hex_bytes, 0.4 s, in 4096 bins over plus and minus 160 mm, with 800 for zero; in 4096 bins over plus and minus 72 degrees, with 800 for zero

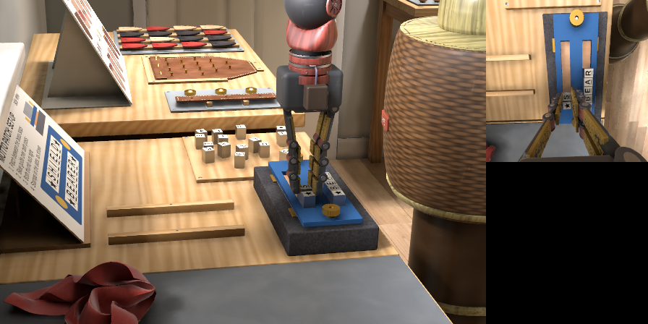R 104 479 1168, 0 100 0, 98 0 19, 18. Camera 555, 1 36 93, 100 -1 0

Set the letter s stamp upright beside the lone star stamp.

7BE7FC824801802815E78
